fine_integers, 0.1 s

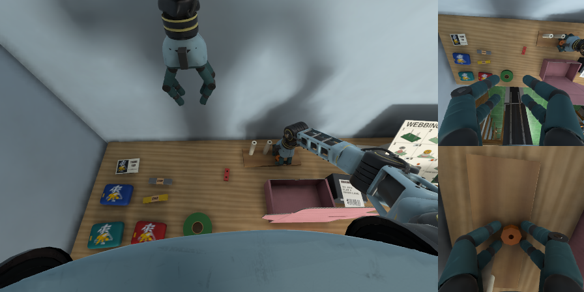R 469 -329 830, 0 0 -100, -100 -5 0, 30, tips 19 -23 131, 19 23 131, -19 23 131, -19 -24 131. L 442 30 1296, -12 0 -99, -3 -100 0, 36, tips 18 26 131, 19 -26 131, -19 -26 131, -19 26 131. Base. Camera 121 -7 1604, 49 -4 -87, -9 -100 0
46851,-32943,83011,22713,-21650,-11,3041,1880,-2314,13121,1857,2346,13134,-1857,2350,13131,-1857,-2382,13087,44214,2984,129597,-31328,437,1947,3571,1847,2606,13086,1857,-2585,13089,-1857,-2591,13091,-1857,2591,13099,0,0,0

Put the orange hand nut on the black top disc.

46838,-32986,82914,22718,-21647,42,2876,1882,-2073,13122,1857,2050,13131,-1857,2065,13134,-1857,-2136,13084,44187,2965,129604,-31328,438,1955,3602,1847,2627,13090,1857,-2602,13053,-1857,-2658,13055,-1857,2658,13063,3,1,3
